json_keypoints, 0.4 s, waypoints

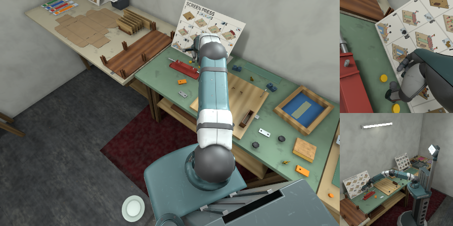R 755 -302 16, 0 0 -100, 91 -42 0, 19, tips 17 23 106, 17 71 108, 6 43 74. Base. Camera 2 150 766, 47 -18 -87, -35 -94 0
{"arm": {"points": [756.0, -302.2, 136.4, 737.8, -294.0, 16.5, 773.1, -310.2, 16.3], "thumb": [16.6, 23.2, 106.3], "index": [16.9, 70.7, 107.7], "middle": [6.5, 43.5, 74.4]}, "base": [0.0, 0.0, 0.000]}

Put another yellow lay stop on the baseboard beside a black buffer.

{"arm": {"points": [759.4, -290.5, 96.2, 741.2, -282.7, -23.7, 776.8, -298.4, -23.8], "thumb": [16.5, 23.0, 106.3], "index": [16.5, 71.0, 107.7], "middle": [5.7, 43.7, 74.4]}}
